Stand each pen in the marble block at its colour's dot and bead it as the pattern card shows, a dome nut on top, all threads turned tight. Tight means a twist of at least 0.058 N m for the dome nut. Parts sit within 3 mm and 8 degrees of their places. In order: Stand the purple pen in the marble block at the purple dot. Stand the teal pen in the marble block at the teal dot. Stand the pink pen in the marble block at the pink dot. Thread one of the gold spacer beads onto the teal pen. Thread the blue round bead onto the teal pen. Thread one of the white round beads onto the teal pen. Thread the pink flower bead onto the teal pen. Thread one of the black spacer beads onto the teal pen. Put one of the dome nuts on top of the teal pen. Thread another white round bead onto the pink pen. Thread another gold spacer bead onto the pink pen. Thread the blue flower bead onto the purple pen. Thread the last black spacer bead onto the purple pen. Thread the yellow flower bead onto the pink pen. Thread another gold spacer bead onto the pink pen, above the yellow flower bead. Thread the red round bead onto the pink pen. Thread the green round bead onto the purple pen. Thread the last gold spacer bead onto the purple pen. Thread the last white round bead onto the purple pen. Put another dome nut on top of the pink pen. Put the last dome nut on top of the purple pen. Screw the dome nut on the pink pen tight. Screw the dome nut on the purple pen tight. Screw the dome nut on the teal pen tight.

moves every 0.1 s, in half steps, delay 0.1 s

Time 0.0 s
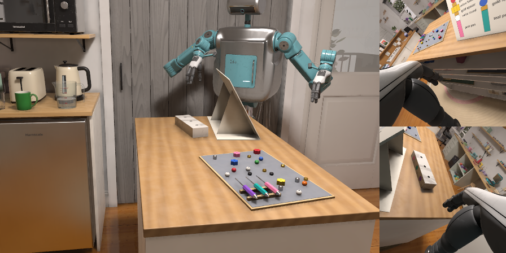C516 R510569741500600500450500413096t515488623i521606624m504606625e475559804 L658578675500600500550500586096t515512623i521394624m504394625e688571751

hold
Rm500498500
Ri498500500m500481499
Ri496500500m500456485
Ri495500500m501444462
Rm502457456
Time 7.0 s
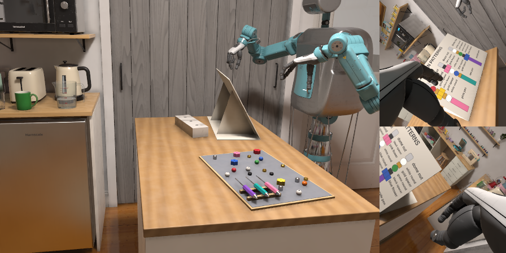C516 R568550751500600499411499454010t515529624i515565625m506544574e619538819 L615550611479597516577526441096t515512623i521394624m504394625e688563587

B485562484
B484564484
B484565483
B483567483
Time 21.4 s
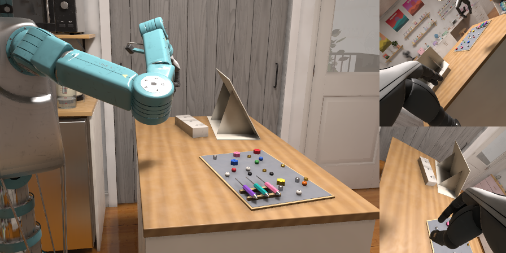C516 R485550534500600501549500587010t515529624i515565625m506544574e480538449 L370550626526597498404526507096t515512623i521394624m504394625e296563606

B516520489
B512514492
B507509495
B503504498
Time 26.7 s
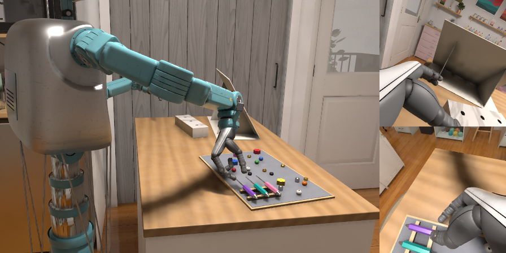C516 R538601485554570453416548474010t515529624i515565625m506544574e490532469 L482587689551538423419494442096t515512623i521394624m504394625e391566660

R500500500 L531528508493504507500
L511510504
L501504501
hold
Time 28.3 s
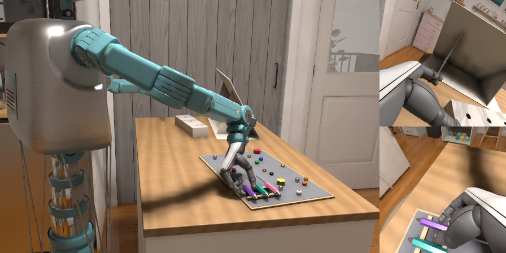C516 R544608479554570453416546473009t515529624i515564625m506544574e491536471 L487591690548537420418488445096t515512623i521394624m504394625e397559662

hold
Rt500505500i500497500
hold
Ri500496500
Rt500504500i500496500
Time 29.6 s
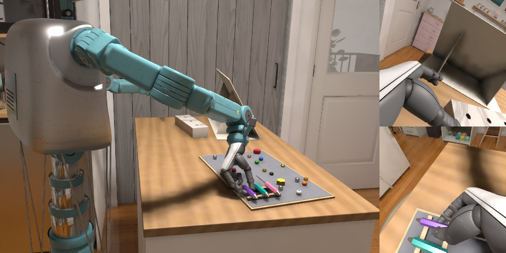C516 R544608479554570453416546472000t515536624i516558625m506544571e491536471 L487591690548537420418488445096t515512623i521394624m504394625e397559662

Rm500500497
Rm500500497
hold
R497494500t501510497m500500497
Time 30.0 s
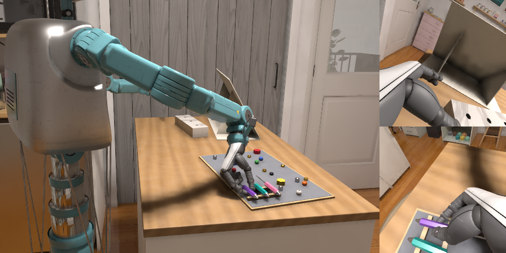C516 R544608479554570453416546473000t515536624i516558625m506544568e491536471 L487591690548537420418488445096t515512623i521394624m504394625e397559662

R494486500
R487474501501500499500
R479460503m500500497
R474456528509502498500
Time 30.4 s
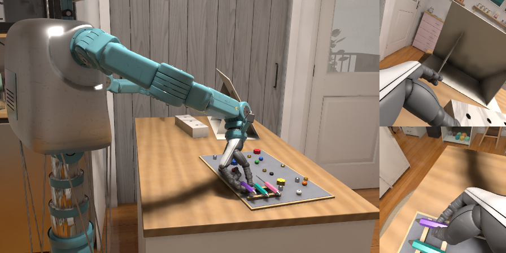C516 R541603480554570454416547473000t515536624i516558625m507544565e490532468 L487591690548537420418488445096t515512623i521394624m504394625e397559662

R475462565517504495500
R477470592523504496500
R478474602526504496500
R478476605527504495500
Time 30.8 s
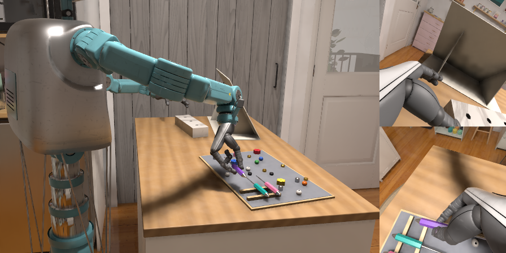C516 R536596497556575464417553483000t515536624i516558625m507544563e490530468 L487591690548537420418488445096t515512623i521394624m504394625e397559662

R479476604526504493500
R478480605526506496500e517508525
R478484605526506496500e518512529
R478488605524506497500
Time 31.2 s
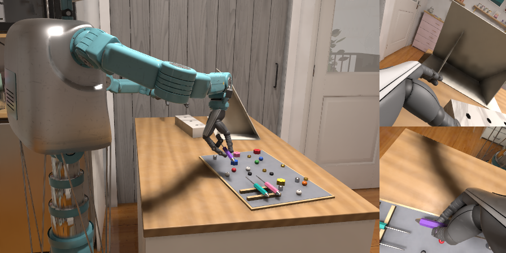C516 R531592520558578476419559497000t515536624i516558625m507544563e494533474 L487591690548537420418488445096t515512623i521394624m504394625e398559662

R478492605524506500500
R478494605526506499500
R478494605524506497500
R478494605524504497500
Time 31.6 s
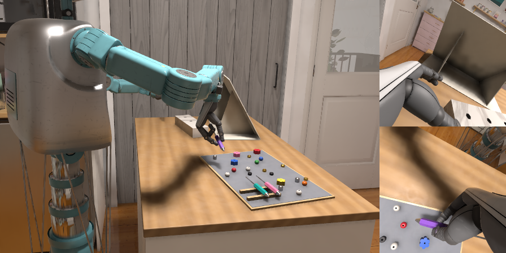C516 R526590543558581487420559511000t515536624i516558625m507544563e497539484 L487591690548537420418488445096t515512623i521394624m504394625e398559662

R478494605526504499500
R476494606524506500500
R476494606524506500500
R479494606523506501500t502510497m500501500
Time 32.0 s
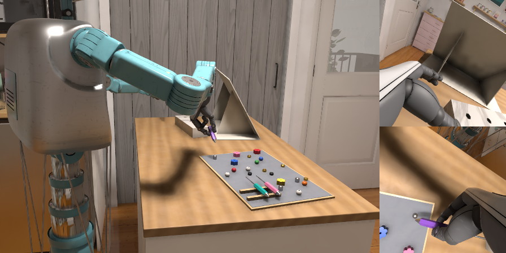C516 R521589566558582499421556524000t515536624i516558625m507544563e500545496 L487591690548537420418488445096t515512623i521394624m504394625e398559662

R478494605524506503500
R478494605524506503500
R478494605524506503500
R478494605524506503500
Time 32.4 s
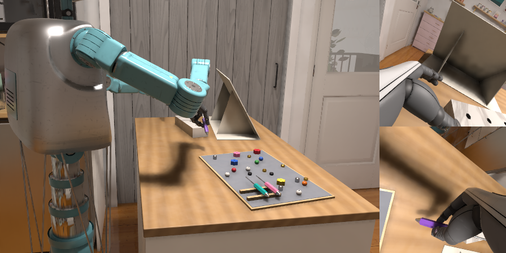C516 R516588589556582510421549537001t516536624i516558625m507545563e500550511 L487591690548537420418488445096t515512623i521394624m504394625e398559662

R476494606524504503500
R476494606522504504500
R478494605521504506500
R478494605522504507500
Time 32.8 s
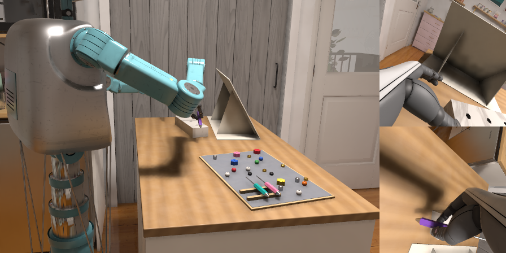C516 R511586612553582521421539547001t516536624i516558625m507545563e498553526 L487591690548537420418488445096t515512623i521394624m504394625e398559662

R478496605522504507500
R478496605522506507500
R479494606521506506500
R479494606522504507500
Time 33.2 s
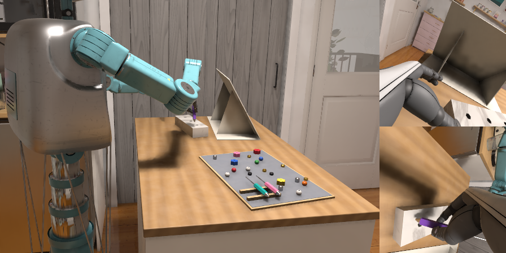C516 R506585635549581532421527555001t516536624i516558625m507545563e493554541 L487591690548537420418488445096t515512623i521394624m504394625e398559662

R478498605522504507500
R479506604522504510500
R479516604525504513500
R483522592525504513500e461490559
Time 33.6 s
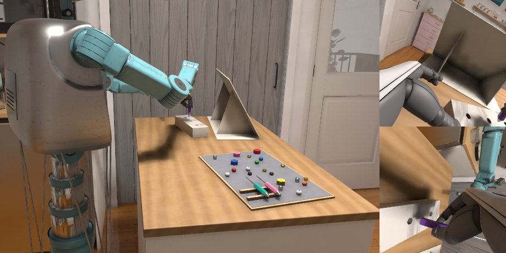C516 R500586658544579543421511561001t516536624i516558625m507545563e484552557 L487591690548537420418488445096t515512623i521394624m504394625e398559662

R486522571521502511500e473482545
R492514545514502507500e485482529
R499506520
hold
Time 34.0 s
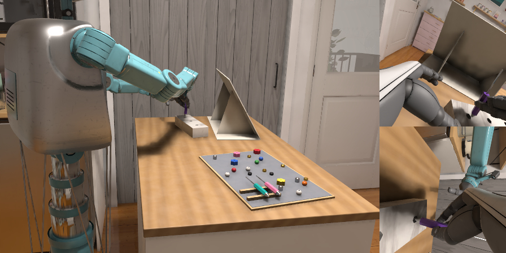C516 R498589669540577550422500563001t516536624i516558625m507545563e480549564 L487591690548537420418488445096t515512623i521394624m504394625e398559662

R501500499501500499500
R501500499
hold
R501502499503498503500
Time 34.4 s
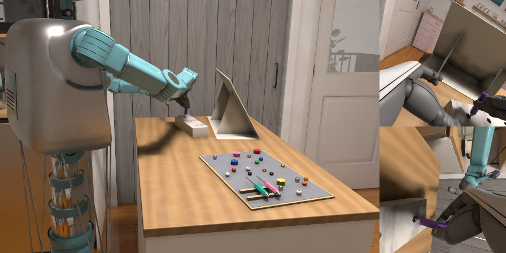C516 R498589669541576550422500563001t516536624i516558625m507545563e480549564 L487591690548537420418488445096t515512623i521394624m504394625e398559662

R503506497505494509500
R506510498502492511500
R503512500494496511500e496472522
R501510501488500511500e494462529
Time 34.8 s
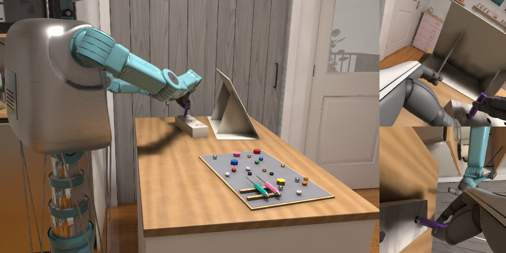C516 R499591669533579552420495559001t516536624i516558625m507545563e479547566 L487591690548537420418488445096t515512623i521394624m504394625e398559662

R500510503488500511500e487462533
R500510500491500508500e487472528
Re495486512
hold
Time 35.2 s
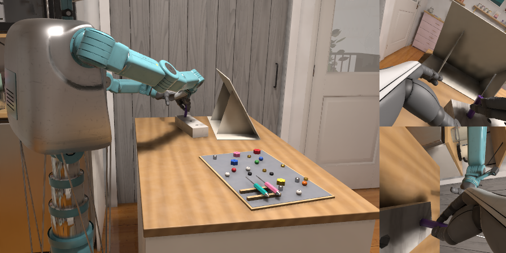C516 R498593669529584547420494560001t516536624i516558625m507545563e477541571 L487591690548537420418488445096t515512623i521394624m504394625e398559662

R500502497
R501502499507500493500
R501504499518500484500e533534452
R497504497524500479500
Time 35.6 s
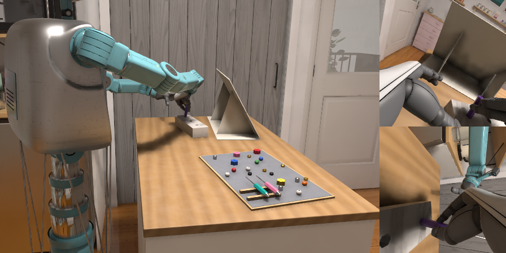C516 R499593669534579552420495560001t516536624i516558625m507545563e480545566 L487591690548537420418488445096t515512623i521394624m504394625e398559662

R495506494525500480500e527536446
R496506496524500482500e517532456
R496506496519498486500
R497506497513498491500
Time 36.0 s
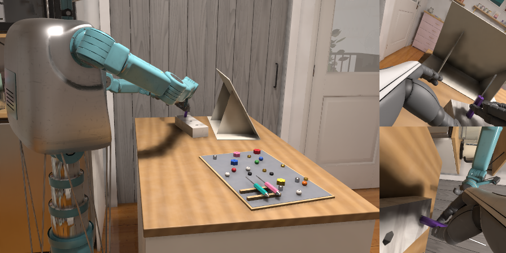C516 R498593669542564564419495559001t516536624i516558625m507545563e485551557 L487591690548537420418488445096t515512623i521394624m504394625e398559662

R500506497506500495500
hold
R500508497
R499508496t503510497
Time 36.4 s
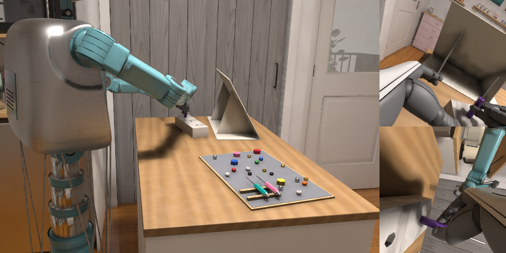C516 R497594668544561566419495558001t515536624i516558625m507545563e485553555 L487591690548537420418488445096t515512623i521394624m504394625e398559662

R499510496
R502510496
R503510497
hold
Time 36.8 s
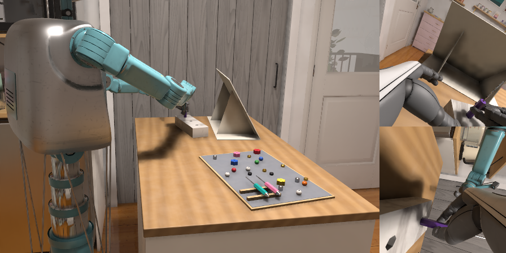C516 R497594668544561566419495558000t515536624i516559625m507545563e485553554 L487591690548537420418488445096t515512623i521394624m504394625e398559662

hold
R507498502488500508500
R510486505479500516500
R509470510479500519500
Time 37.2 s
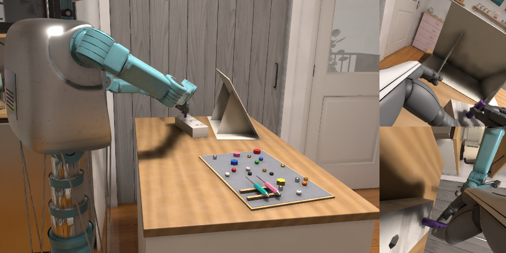C516 R498593668540568561419495559001t517536624i516559625m507545563e485550558 L488591690548537420418488445096t515512623i521394624m504394625e398559662

R505472509479500516500
R502480506487500509500
hold
hold
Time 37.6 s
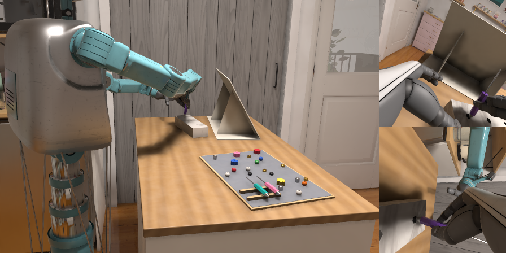C516 R498590669535577554419495559001t517536624i516559625m507545563e484544563 L487591690548537420418488445096t515512623i521394624m504394625e398559662

hold
R500502500499496496500
R500506500499492493500
R501510501493494498500e492482521
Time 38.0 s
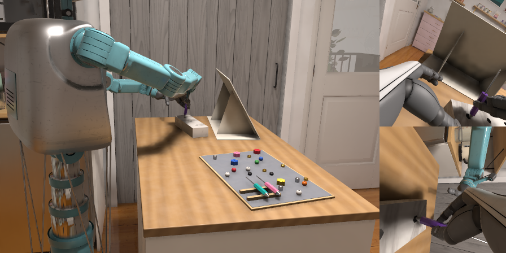C516 R498590669535576555418498557001t517536624i516559625m507545563e483544564 L487591690548537420418488445096t515512623i521394624m504394625e398559662

R501512501488498508500e484472533
R501510501487500509500e478470538
R500510500490500509500 L500500500
R500506500494500505500
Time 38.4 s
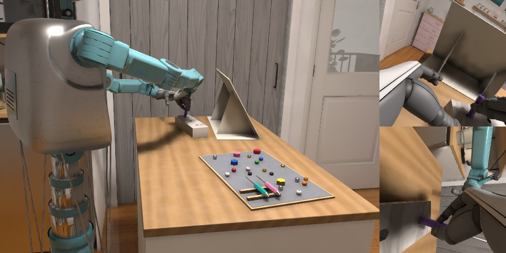C516 R499593669531582549417498556001t517536624i516559625m507545563e479539571 L487591690548537420418488445096t515512623i521394624m504394625e398559662

hold
R500502500
R500504500503500497500
R499504499512500489500e535520461
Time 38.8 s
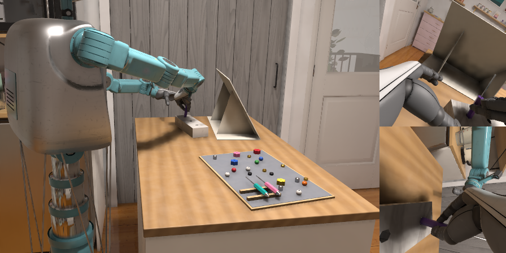C516 R498593669530582549417498556001t517536624i516559625m507545563e478538571 L487591690548537420418488445096t515512623i521394624m504394625e398559662

R499504496521500481500
R498504494525500480500t500509497
R496504496525500480500
R496504496522500483500
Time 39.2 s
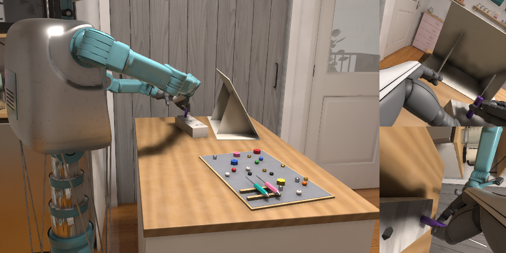C516 R498594669541568561417500556001t517536624i516559625m507545563e486545560 L487591690548537420418488445096t515512623i521394624m504394625e398559662

R496504496518498487500
R497504497
R499502499503500497500
R499504499
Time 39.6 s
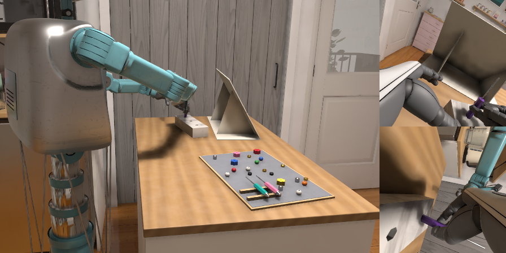C516 R498594668544560566417500556001t517536624i516559625m507545563e488548556 L487591690548537420418488445096t515512623i521394624m504394625e398559662

R499504499
R497506497
R497506497
hold
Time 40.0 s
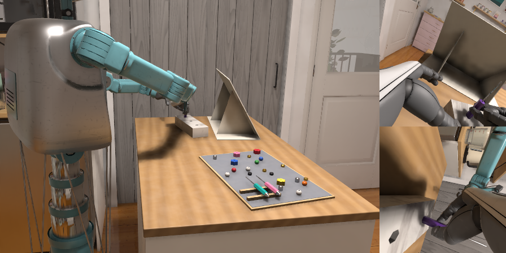C516 R497595668545560566417500556001t517536624i516559625m507545563e488549555 L487591690548537420418488445096t515512623i521394624m504394625e398559662

hold
hold
R499506499
R499512499
R499516499
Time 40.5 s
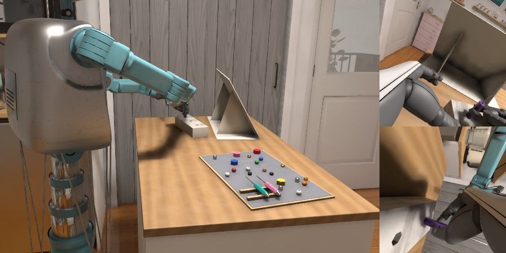C516 R497596668545560566417500556001t517536624i516559625m507545563e487549555 L487591690548537420418488445096t515512623i521394624m504394625e398559662

R500516500
R500514500
R500510500
hold
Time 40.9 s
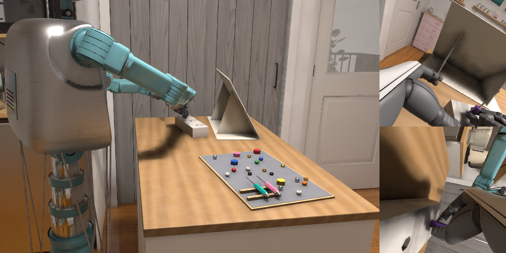C516 R497599668544560566417500556001t516536624i516559625m507545563e486551556 L487591690548537420418488445096t515512623i521394624m504394625e398559662

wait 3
Rt500504499i500494498
Rt501500500i500499500
Rt500499500i500501500
Rt500499500i500502500
Rt500498500i500502500
Rt500497500i500503500
R500500500t500494500i500505500m500498503
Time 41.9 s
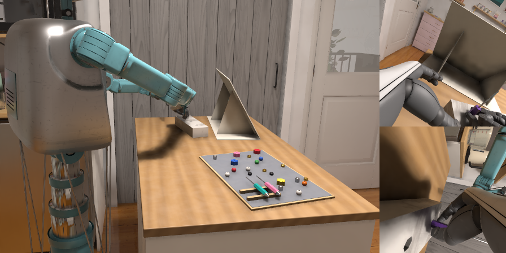C516 R497599668545560566417500556004t516534624i516561626m507545563e486551556 L487591690548537420418488445096t515512623i521394624m504394625e398559662

Rm500498505
Rt499496500i499503500m500499507
hold
R495490491m500500503
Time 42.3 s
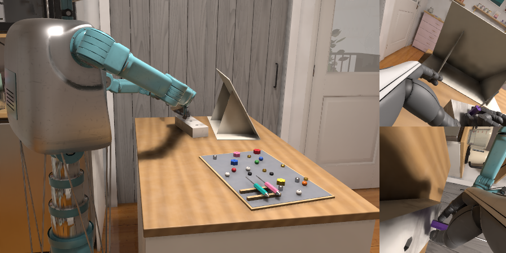C516 R497599668545560566417500556011t516528624i516566626m507543569e486551556 L487591690548537420418488445096t515512623i521394624m504394625e398559662

R483474475m500500502
R477456465m500500502
R478438469m500500502e546454462
R483424475m500500502
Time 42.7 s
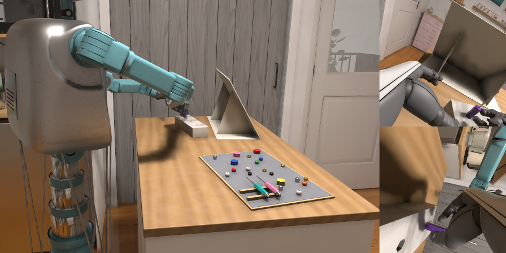C516 R494593662545560566417501556012t515528624i515566626m507543572e494545548 L487591690548537420418488445096t515512623i521394624m504394625e398559662

R488418481m499500502
R496430477501504507500
R502452472503510516500m500501501
R508476464507514523500m500501501
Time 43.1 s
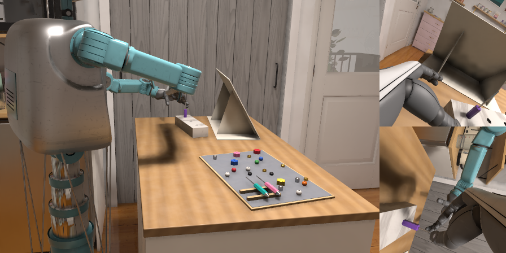C516 R492577657544561566418497558012t515528624i515566626m506543573e500540541 L487591690548537420418488445096t515512623i521394624m504394625e398559662

R513492457508518527500
R516498454508520530500
R517498453508520530500
R517498453508520530500
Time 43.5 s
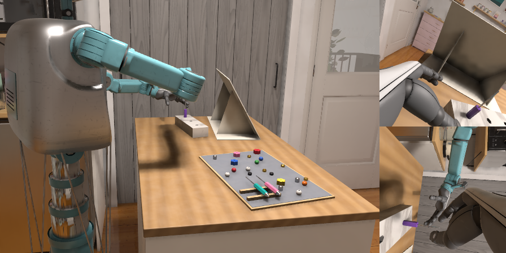C516 R495575648540566563429478567012t515528624i515566626m506544574e501546530 L487591690548537420418488445096t515512623i521394624m504394625e398559662

R517500453508522530500
R517502447508522527500
R519504440507520523500
R523508426504520520500
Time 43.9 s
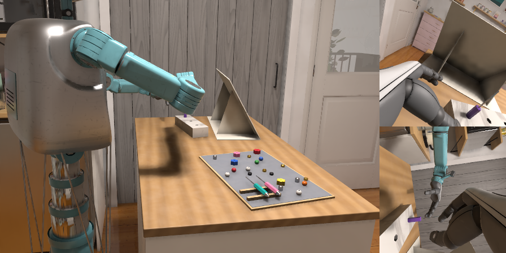C516 R498575637535571561447461575012t515528624i515566626m506544574e499553517 L487591690548537420418488445096t515512623i521394624m504394625e398559662

R528512411503524519500
R532512400505526517500
R532512397505526517500
R530514398505526517500
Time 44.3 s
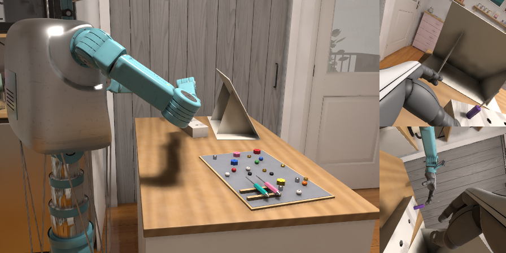C516 R505578617535574557467452582012t515528624i515566626m506544574e493556496 L487591690548537420418488445096t515512623i521394624m504394625e398559662

R532514400502526517500
R533514399502526517500
R533512399505526517500
R532514397503528516500
